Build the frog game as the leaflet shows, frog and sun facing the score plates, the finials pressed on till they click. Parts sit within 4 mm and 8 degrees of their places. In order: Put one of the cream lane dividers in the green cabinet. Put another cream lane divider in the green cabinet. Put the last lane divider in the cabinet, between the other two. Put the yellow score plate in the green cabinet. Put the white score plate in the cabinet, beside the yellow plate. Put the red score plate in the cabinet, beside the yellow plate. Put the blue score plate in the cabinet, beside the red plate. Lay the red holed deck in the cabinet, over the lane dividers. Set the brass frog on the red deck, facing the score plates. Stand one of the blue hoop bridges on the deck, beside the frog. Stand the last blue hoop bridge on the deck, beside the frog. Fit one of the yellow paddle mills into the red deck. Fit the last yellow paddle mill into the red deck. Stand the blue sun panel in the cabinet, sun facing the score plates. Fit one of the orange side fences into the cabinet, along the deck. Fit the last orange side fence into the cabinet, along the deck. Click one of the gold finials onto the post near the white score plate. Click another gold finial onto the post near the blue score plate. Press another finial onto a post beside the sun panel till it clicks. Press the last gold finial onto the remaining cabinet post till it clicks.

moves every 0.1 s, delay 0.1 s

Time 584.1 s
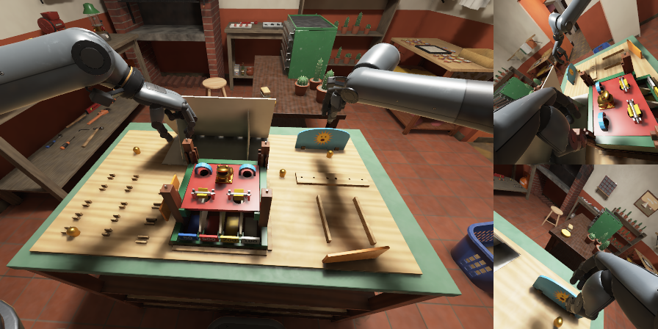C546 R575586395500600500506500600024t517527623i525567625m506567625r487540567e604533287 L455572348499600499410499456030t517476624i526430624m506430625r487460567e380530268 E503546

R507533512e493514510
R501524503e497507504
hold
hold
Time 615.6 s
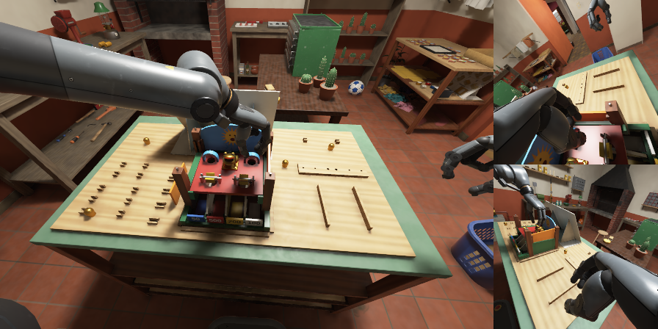C546 R612573309462591481457501590030t517523623i526570624m506570624r487540567e623577225 L501580341500600494417497444022t517472624i525434625m506434625r487459566e406504286 E503546

L476503501497470502500
L475503502497469503500
L475504503497469502500e496495491
L476504502497470502500e497495492
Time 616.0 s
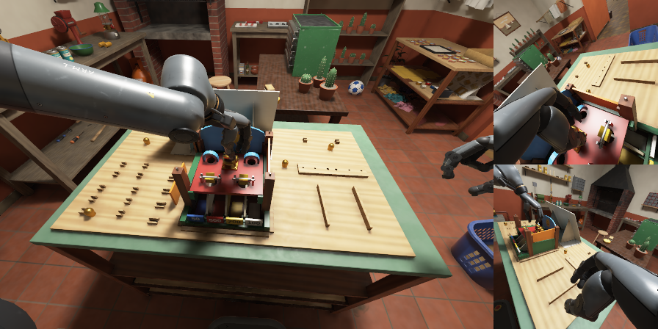C546 R612573309462591481457501590030t517523623i526570624m506570624r487540567e623577225 L491581341500600490445492417022t517472624i525434625m506434625r487459566e403502282 E503546

R500500500 L476503501496470501500e498497494
L475503502496470501500e498498496
L475503502497470501500e499497497
L475503502497470500500e500497497
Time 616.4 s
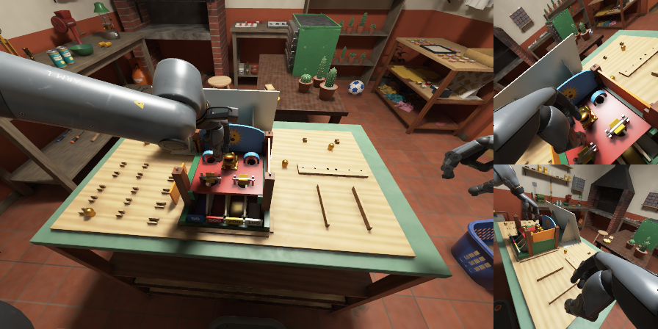C546 R612573309462591481457501590030t517523623i526570624m506570624r487540567e623577225 L479583342504599486493486401022t517472624i525434625m506434625r487459566e401501279 E503546

L475503502496470500500
L475503502496471500500
L475503501497471499500
L475503501497470498500
